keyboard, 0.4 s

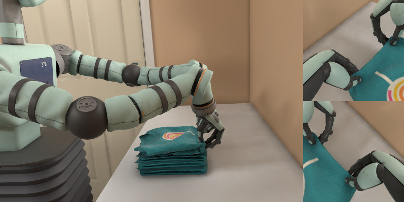R 126 301 687, -40 88 23, 91 40 5, 4, tips 13 33 103, 17 49 105, 3 50 105. L 142 302 798, -46 87 -19, -86 -38 35, 3, tips 13 -33 103, 17 -49 105, 3 -49 105. Base. Camera 391, -2 23 97, 100 9 0

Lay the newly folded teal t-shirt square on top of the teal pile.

R> d1 r4 l1 z18 thumb -1 -4 0 index 0 6 0 middle 0 5 0 L> d1 r3 q1 l1 z18 thumb 0 4 0 index 0 -5 0 middle 0 -5 0
